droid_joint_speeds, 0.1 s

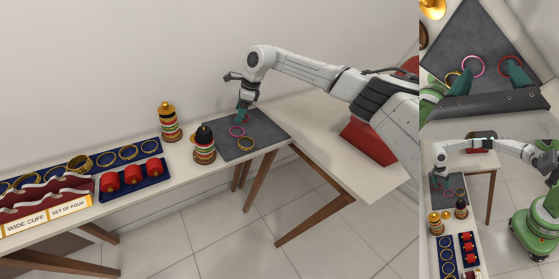R joints 71 80 -86 68 -94 84 -45, 842 -305 973, 12 11 -99, 66 -75 0, 78. Torso joints 449. Base. Camera 504 143 1372, 53 -45 -72, -64 -77 0

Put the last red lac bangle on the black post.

[-0.38, 0.11, -0.13, -0.77, -0.10, 0.07, -0.44, 0.17, 0.000, 0.000, 0.000, 0.00]
